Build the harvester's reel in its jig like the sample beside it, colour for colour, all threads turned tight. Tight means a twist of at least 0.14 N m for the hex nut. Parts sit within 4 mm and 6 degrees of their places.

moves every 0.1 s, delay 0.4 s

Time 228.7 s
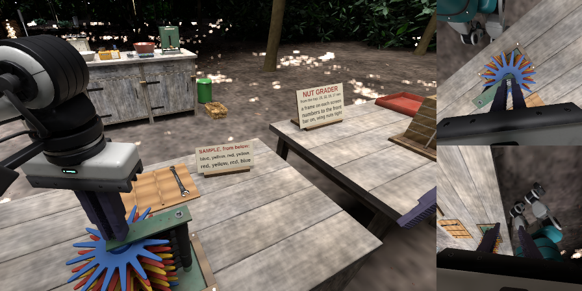C533 R576569294451587492517500402050e628520228 L459579305500600500402500518012e389536302

L501500500500499499510
L501500500500499500509
hold
hold
hold
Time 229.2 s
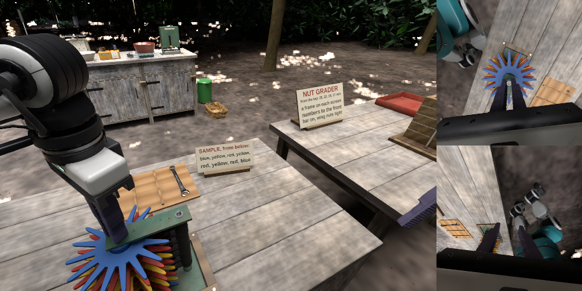C533 R576568294451587492517500402050e628520228 L459578305500600500418500557012e389536302

hold
L499500500500496499500
L499500500500475499500
L500500500500453500500
L500500500500444501500
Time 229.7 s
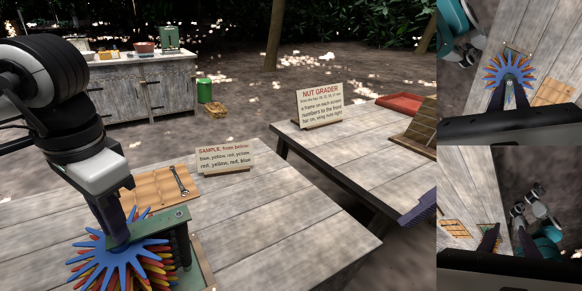C533 R576568294451587492517500402050e628520228 L459578305500600500417500556021e389536303

L500500500500442500500e499495498
L500500500500441500500
L500500500500441500500
L500500500500442500500
L500500500500442500500
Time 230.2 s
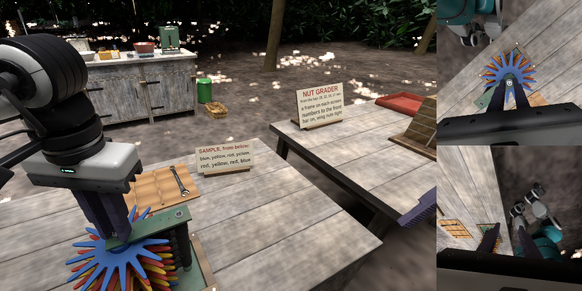C533 R576568294451587492517500402050e628520228 L459578305500600500400500501021e389536302

L500500500500441500500e498496498
L500500500500441500500
L500500500500442500500
L500500500500442500500
L500500500501441500500e498494497
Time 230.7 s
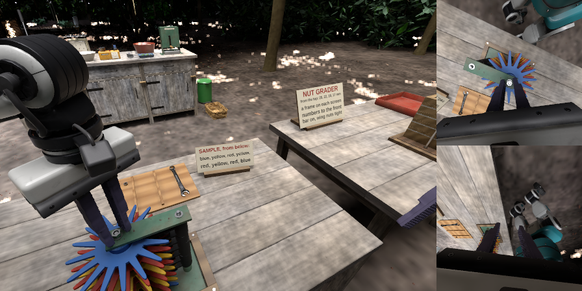C533 R576569294451587492517500402050e628520228 L459578305500600500454500411021e388534302

L500500500501441500500
L500499500500442500500
L500500500500442500500
L500500500500441500500
L500500500500444500500
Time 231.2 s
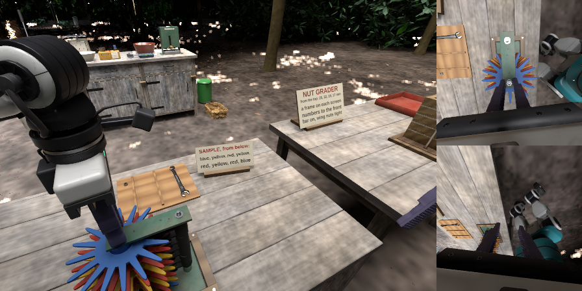C533 R576569294451587491517500402050e628520228 L459579305500600500559500420021e388532300

L500500500500455500500
L500500500500469500479
L500500500500484500500
L500500500500495500500
hold
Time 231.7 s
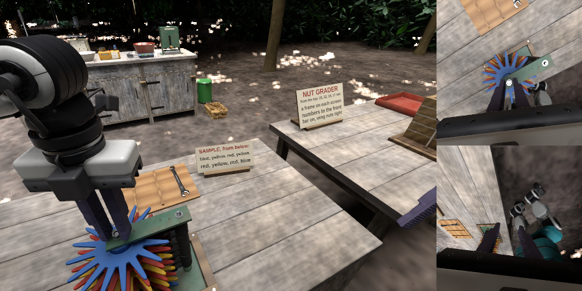C533 R576569294451587492517500402050e628520228 L459579305500600500599500516021e387532300

hold
hold
L501500500500504500500e499497499
L501500500500524500500e500498500
L501500500500546500500
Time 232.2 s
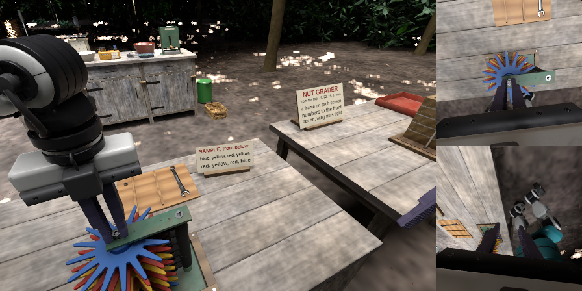C533 R576569294451587492517500402050e628520228 L459579305500600500590500544012e387531300

L501500500500556500500
L501500500500558499500
L501500500500559499500e499502499
L501500500500559500500
L501500500500558500500
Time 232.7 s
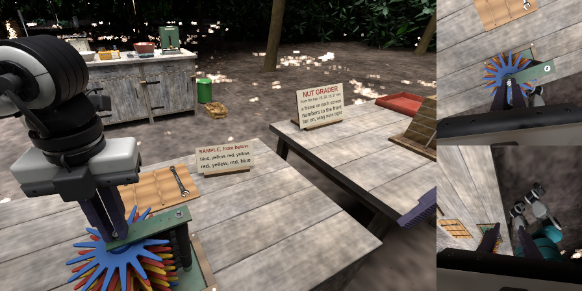C533 R576569294451587492517500402050e628520228 L459579305500600500600500510012e387531300

L501500500500558499500
L501500500500558499500e500501499
L501500500500558500500
L501500500500558500500
L501500500499558500500
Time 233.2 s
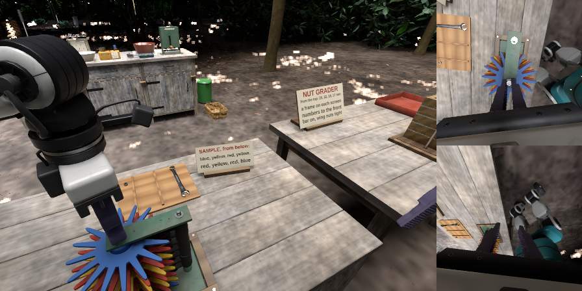C533 R576569294451587491517500402050e628520228 L459579305499600500554500416012e388533301

L501500500499558500500
L501500500500558500500e499501500
L501500500500558500500
L501500500500558500500
L501500500500558500500
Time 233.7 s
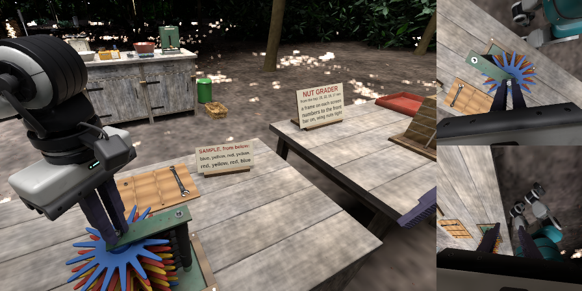C533 R576569294451587492517500402050e628520228 L459579305500600500450500414012e388534301

L501500500500558500500
L501500500500558500500e499501500
L501500500500558500500
L501500500500558500500
L501500500500555500500
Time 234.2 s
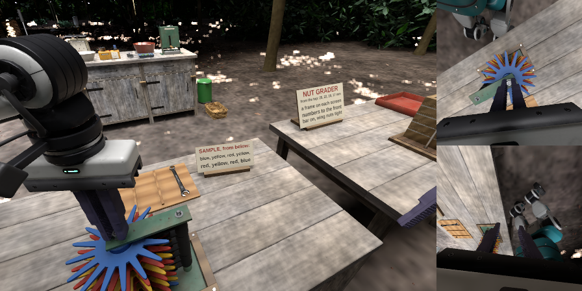C533 R576568294451587492517500402050e628520228 L459578305500600500400500505012e389536302

L501500500500543500500
L501500500500528500500
L501500500500514500500
hold
hold
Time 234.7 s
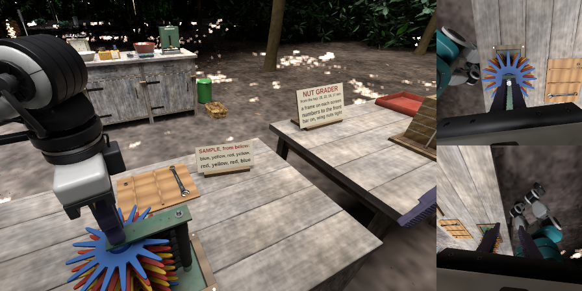C533 R576568294451587492517500402050e628520228 L459578305500600500458500591012e389537302

L500500500500499500510
L501500500500499500509
hold
hold
L500500500
hold
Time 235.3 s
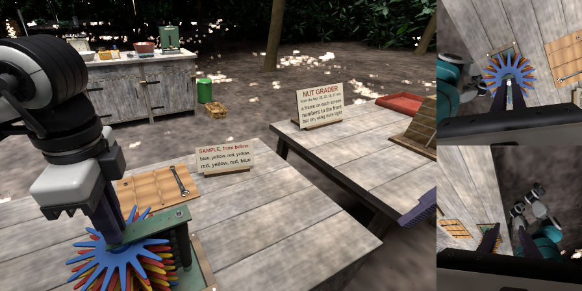C533 R576568294451587492517500402050e628520228 L459579305500600500483500599012e389538303

L499500500500496500500
L500500500500476500500
L500500500500454500500e497494497
L500500500500443500500
L500500500500441499500
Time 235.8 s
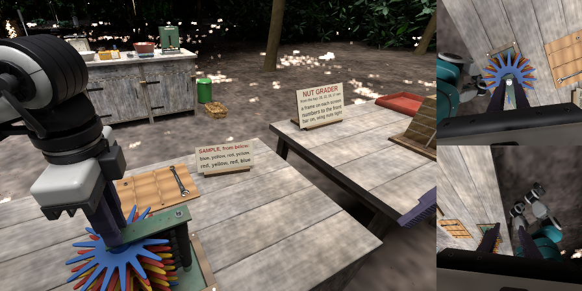C533 R576568294451587492517500402050e628520228 L459578305500600500482500598021e389538303

L500500500500442499500
L500500500500442500500
L500500500499441500500
L500500500499441500500e499495498
L500500500500442500500
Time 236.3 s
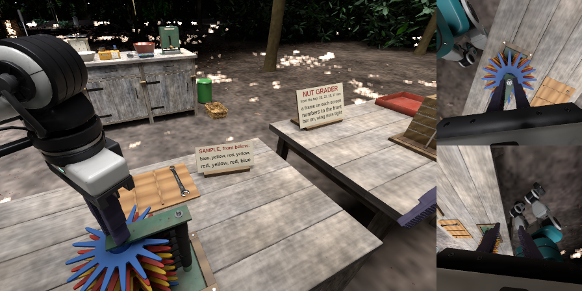C533 R576568294451587492517500402050e628520228 L459579305500600500417500556021e388536302

L500500500500442500500
L500500500500441500500
L500500500500441500500
L501500500500442500500e498495498
L500500500500442500500
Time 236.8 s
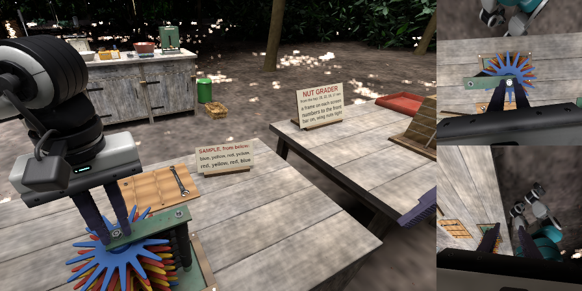C533 R576569294451587492517500402050e628520228 L459579305500600500419500441021e388535301

L500500500500441500500
L500500500500441500500
L500500500500442500500
L500500500500442500500
L500500500500441500500e500495498
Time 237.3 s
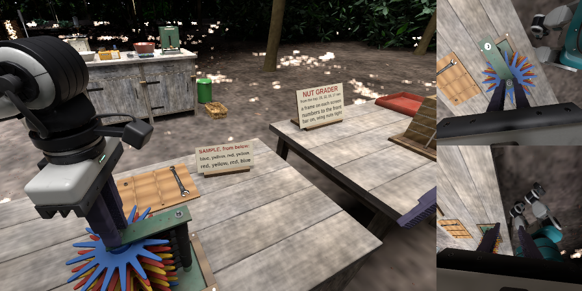C533 R576569294451587492517500402050e628520228 L459579305500600500516500401021e388533301

L500500500500441501500
L500500500500442501500
L500500500500443500500
L500500500500446500500
L500500500500453500479e499496498
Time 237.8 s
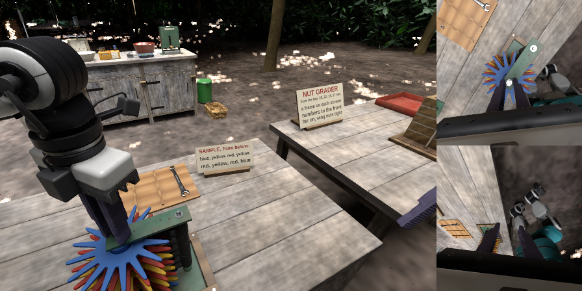C533 R576569294451587491517500402050e628520228 L459579305500600500592499461021e387532300

L500500500500472500500
hold
L500500500500499500500
hold
hold
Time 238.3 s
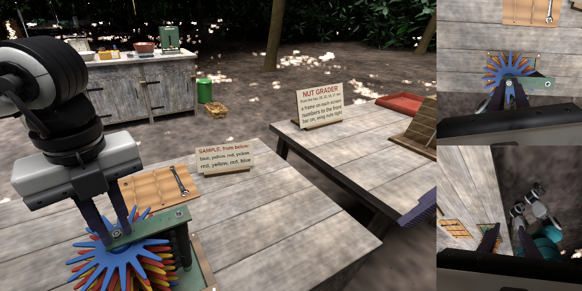C533 R576569294451587492517500402050e628520228 L459579305500600500582500558021e387531299

L500500500500504500500
L500500500500525500500
L500500500500547500500
L501500500500556500500
L501500500500558500500
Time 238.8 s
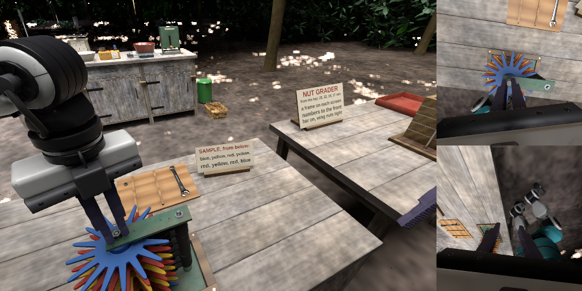C533 R576569294451587492517500402050e628520228 L459579305500600500577500564012e387530299

L501500500500559500500e499499500
L501500500500559499500
L501500500500558499500
L501500500500558499500
L501500500500559499500
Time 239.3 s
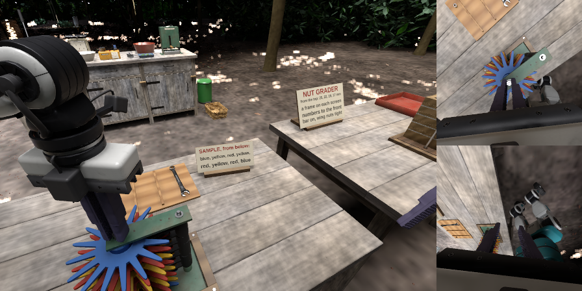C533 R576569294451587492517500402050e628520228 L459579305500600500598500478012e388532300

L501500500500559499500
L501500500500558500500
L501500500500558500500e499500500
L501500500500559500500
L501500500500559500500
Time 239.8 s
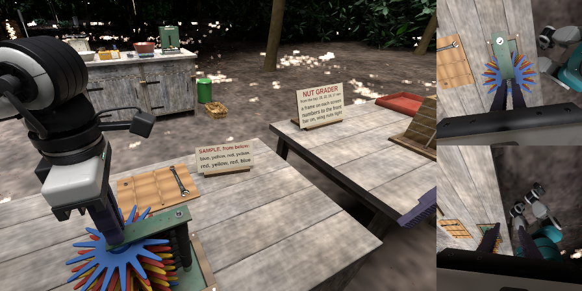C533 R576569294451587492517500402050e628520228 L459579305500600500524500403012e388533301

L501500500499558500500
L501500500499558500500
L501500500500559500500e501502501
L501500500500559499500
L501500500500558500500
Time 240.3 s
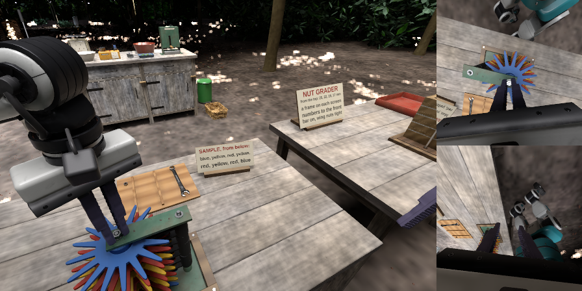C533 R576569294451587492517500402050e628520228 L459579305500600500424500435012e388534301

L501500500500554500500
L501500500500534500500
L501500500500512500500
hold
hold
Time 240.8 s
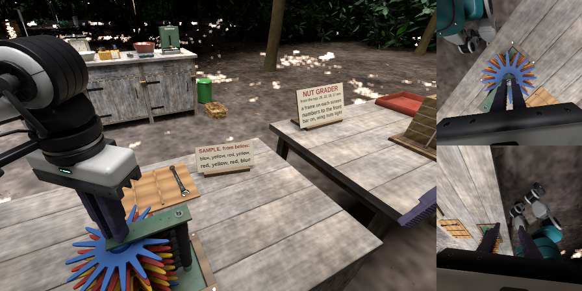C533 R576568294451587492517500402050e628520228 L459579305500600500407500538012e389536302

L501500500500500500510
L501500500500500500509
hold
hold
L500500500500495500500
L499500500500476500500e497495497
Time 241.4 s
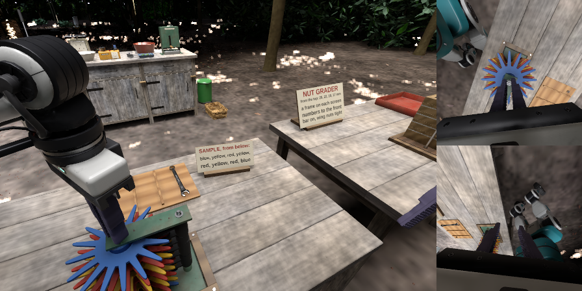C533 R576568294451587492517500402050e628519228 L459579305500600500417500556012e389537302

L499500500500455500500
L500500499500446500500
L500500500500444500500
L500500500500444500500
L500500500500443500500
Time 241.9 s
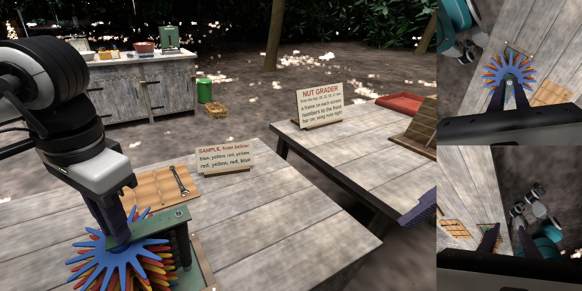C533 R576569294451587491517500402050e628520228 L459579305500600500410500543021e389536302

L500500500500443499500e497496496
L500500500500444499500
L500500499500444500500
L500500500500444500500
L500500500500444500500e500494498
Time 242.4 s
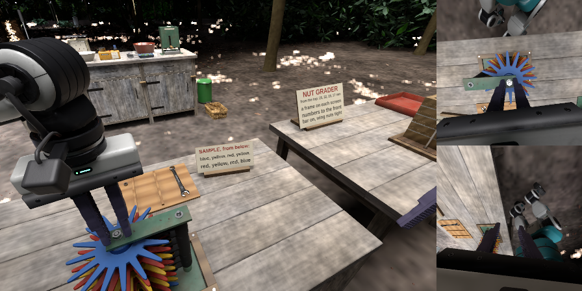C533 R576569294451587491517500402050e628520228 L459579305500600500418500443021e388535302

L500500500500444500500
L500500500500444500500
L500500500500446500500
L500500500500458500500
L500500500500473500479
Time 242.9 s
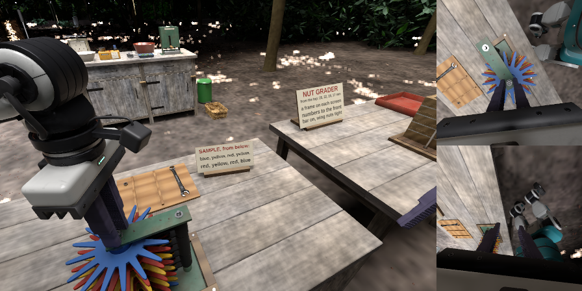C533 R576569294451587492517500402050e628520228 L459579305500600500510500401021e387533301

L500500500500487500500
hold
hold
hold
hold
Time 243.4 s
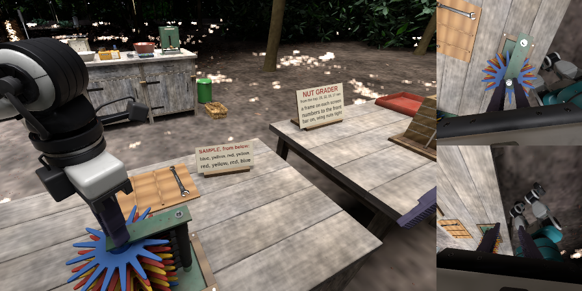C533 R576569294451587492517500402050e628520228 L459579305500600500581500442021e387533300

L501500500500504500500
L501500500500525500500
L501500500500547500500
L501500500500557499500e498500498
L501500500500559499500
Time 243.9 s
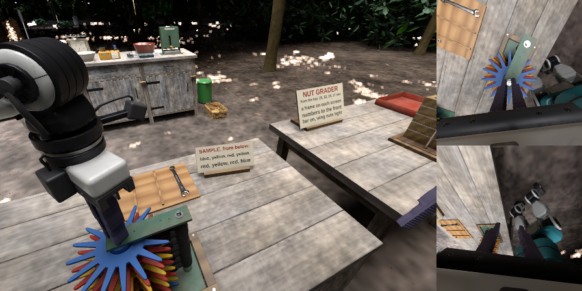C533 R576569294451587491517500402050e628520228 L459579305500600500583500444012e387533300

L501500500500559500500
L501500500500558500500
L501500500500558500500
L501500500500559500500
L501500500500559500500e501501501
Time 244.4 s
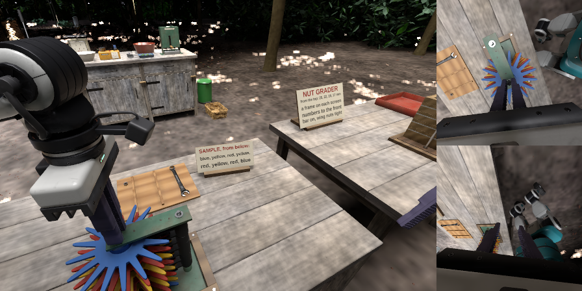C533 R576569294451587492517500402050e628520228 L459579305500600500506500400012e387533300

L501500500500558500500
L501500500499558500500
L501500500499557500500
L501500500500550500500
L501500500500541499500e499501499
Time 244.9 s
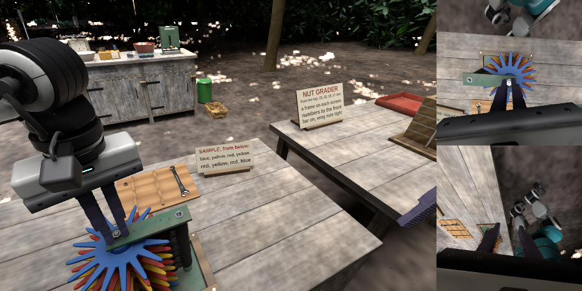C533 R576569294451587492517500402050e628520228 L459579305500600500413500450012e388535301

L501500500500525499500
L501500500500509500500
hold
hold
L500500500500500500510
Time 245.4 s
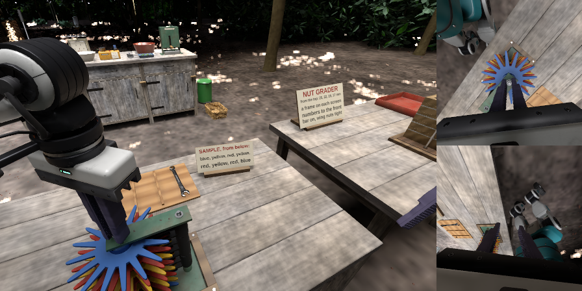C533 R576569294451587491517500402050e628520228 L459579305500600500405500531013e388536302

L500500500500500500508
hold
hold
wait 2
L499494502500498500500
L497484505500495500500
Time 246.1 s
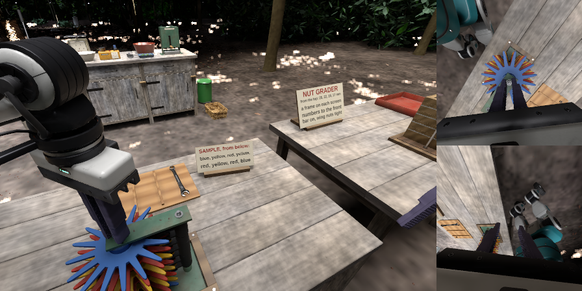C533 R576569294451587492517500402050e628520228 L459579305500600500408500538023e388536302

L492483516500485500500
L485493530500471500500
L480504540500462500500
L477511543500459500500
L477517544500458500500
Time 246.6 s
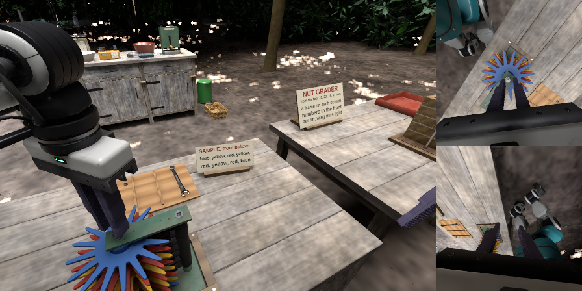C533 R576569294451587492517500402050e628520228 L459576306500600500406500535021e389535302

L477521544501458501500
L477525544501458501500e497503495
L477528544501457501500
L477529545501457501500
L478530545501458500500
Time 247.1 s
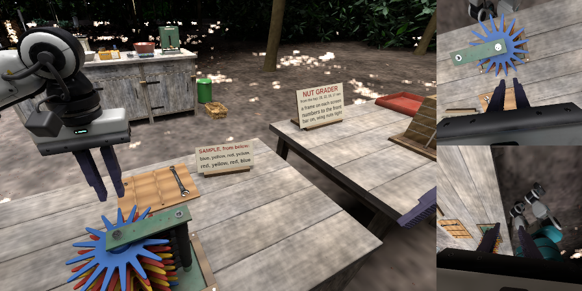C533 R576569294451587492517500402050e628520228 L447579329501600499408500461021e384538298

L478531544501458500500
L477531544501458501500
L477531545502458501500
L478531545502458501500
L479529543501459501500e519506517
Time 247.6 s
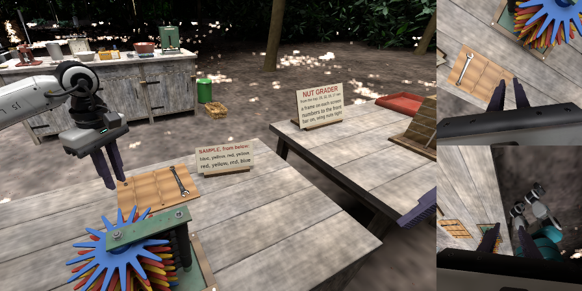C533 R576569294451587492517500402050e628520228 L436593351501600498457499410021e385541298

L481526539501463501500
L484522534502469501500
L488518527502475501500
L492512518501484500500
L497505508501493500500
